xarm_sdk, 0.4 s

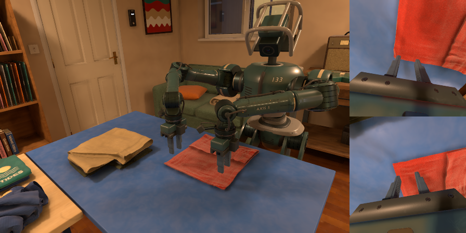R 566 -172 850, 0 0 -100, -100 -3 0, 38. L 556 47 848, 0 1 -100, -100 -3 0, 38. Base. Camera 1146 369 1311, -68 -63 -37, -66 75 -6
right.set_servo_cartesian([565.8, -171.8, 850.3, -180.0, 0.0, -88.3])
right.set_gripper_position(291)
left.set_servo_cartesian([555.6, 47.3, 848.3, 180.0, 0.4, -88.2])
left.set_gripper_position(291)
base.move(0.0, 0.0, 0.0)

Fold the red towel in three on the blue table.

right.set_servo_cartesian([585.8, -170.6, 843.0, -179.5, 0.2, -87.8])
left.set_servo_cartesian([574.6, 48.7, 840.9, 180.2, 0.4, -88.2])
base.move(-0.1, 0.0, 0.0)
